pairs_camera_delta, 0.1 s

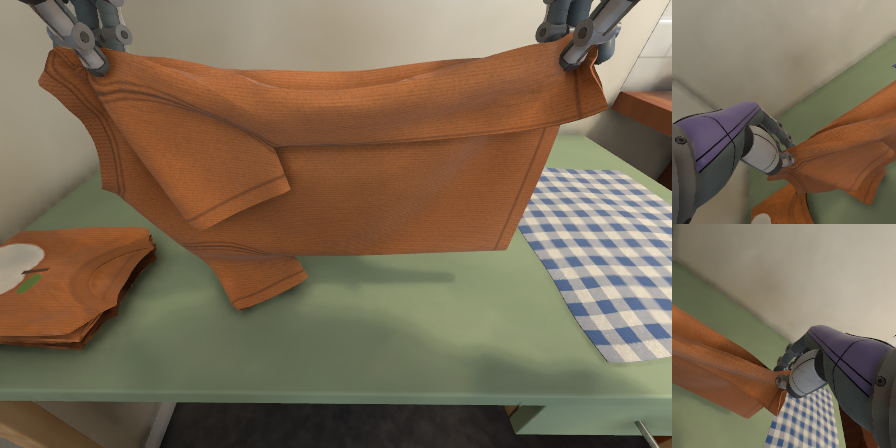R 179 -130 227, 0 68 73, 1 -73 68, 0, tips 17 45 122, 25 58 125, 4 59 125, -12 53 122. L -184 -131 231, 0 68 73, 0 73 -68, 1, tips 18 -40 124, 26 -56 126, 4 -55 125, -12 -51 122. Base. Head 0 39. Camera 1134, 0 -78 -63

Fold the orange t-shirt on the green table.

R: position x=+0 y=-1 z=+24 rotation rx=-0.1 ry=+0.0 rz=+0.0 thumb thumb_x=+2 thumb_y=+25 thumb_z=-13 index index_x=-5 index_y=-18 index_z=-8 middle middle_x=+0 middle_y=-9 middle_z=-4 ring ring_x=+0 ring_y=+0 ring_z=+0 | L: position x=+0 y=-1 z=+23 rotation rx=-0.2 ry=+0.0 rz=+0.0 grip=-1 thumb thumb_x=+2 thumb_y=-31 thumb_z=-16 index index_x=-7 index_y=+20 index_z=-9 middle middle_x=+1 middle_y=+9 middle_z=-4 ring ring_x=+0 ring_y=+1 ring_z=-1 | base forward=+0 left=+0 turn_left=+0.0
